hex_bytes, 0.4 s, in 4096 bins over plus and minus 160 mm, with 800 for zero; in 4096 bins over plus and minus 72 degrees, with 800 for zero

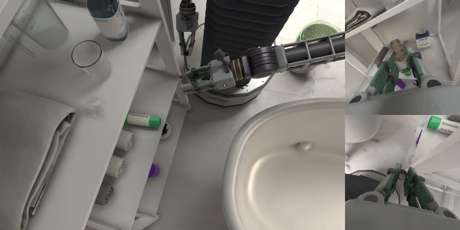R 0 778 534, -3 84 -54, -98 9 19, 19. L -2 620 297, -94 33 -8, -5 11 99, 30. Camera 1412, -8 95 29, 100 8 0

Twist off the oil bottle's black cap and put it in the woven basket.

65AA8699C6D18F58DFE8FAD364A8E089682B74BD04
